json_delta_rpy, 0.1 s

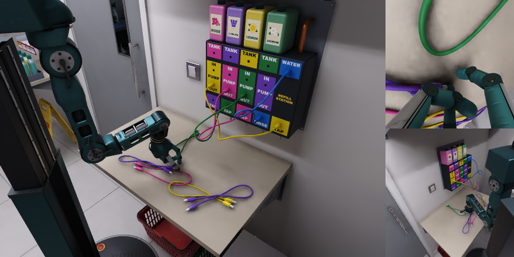R 392 83 912, 47 -9 -88, 84 -27 47, 32, tips 0 30 106, 18 10 153, -19 11 152. Base. Camera 338 -815 1713, 12 82 -56, 99 -16 -2

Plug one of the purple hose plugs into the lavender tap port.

{"arm": {"position": {"x": -0.1, "y": 0.0, "z": 2.0}, "rotation": {"roll": 0.8, "pitch": -0.2, "yaw": -0.5}}}
